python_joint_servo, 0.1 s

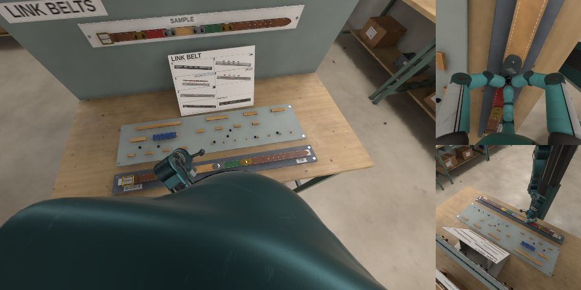R joints -61 -5 125 -28 -91 -140, 270 237 29, 0 0 -100, -97 -23 0, 11, tips 0 -16 135, 13 8 135, -9 5 135. Torso joints 725. Base. Head 19 62. Camera 90 21 743, 44 15 -89, 33 -95 0
arm.servo_j([-1.069, -0.081, 2.178, -0.496, -1.580, -2.446])
arm.gripper.move(0.011)
arm.move_thumb(0.000, -0.016, 0.135)
arm.move_index(0.013, 0.008, 0.135)
arm.move_middle(-0.009, 0.005, 0.135)
torso.move(0.725)
base.move(0.000, 0.000, 0.000)
head.move(0.332, 1.089)

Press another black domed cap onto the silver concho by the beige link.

arm.servo_j([-1.066, -0.066, 2.207, -0.500, -1.621, -2.463])
arm.gripper.move(0.014)
arm.move_thumb(0.000, -0.016, 0.136)
arm.move_index(0.013, 0.008, 0.136)
arm.move_middle(-0.013, 0.007, 0.136)
head.move(0.329, 1.089)
